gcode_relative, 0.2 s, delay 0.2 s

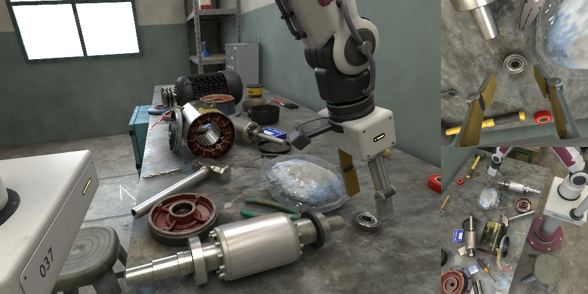R 636 34 66, 34 2 -94, -5 100 0, 66. Camera 308 -312 346, 17 91 -38, 98 -20 -5

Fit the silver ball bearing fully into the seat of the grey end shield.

G91 G1 X2.9 Y1.9 Z-11.8 A0.0 B0.2 C0.0 S65.7
